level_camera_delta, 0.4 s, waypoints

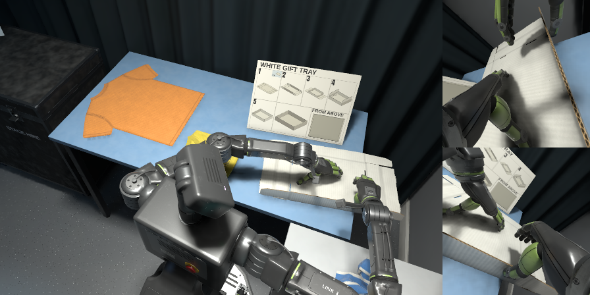R 505 1028 620, 9 94 34, 25 -35 90, 75, tips 15 -1 124, 21 90 125, 4 89 125, -12 90 122, -27 92 108. L 404 1098 717, 0 100 1, -98 0 -20, 96, tips 13 37 105, 18 -132 105, 2 -147 105, -13 -131 104, -31 -125 83. Base. Camera 1892, 1 78 63, 100 -1 0

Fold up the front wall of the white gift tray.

R502508522500502500485t501511501i500500500m500499500r500500500l500501500 L499511497500501500500t501499501i503503502m499507506r500500500l500500500 B500500500
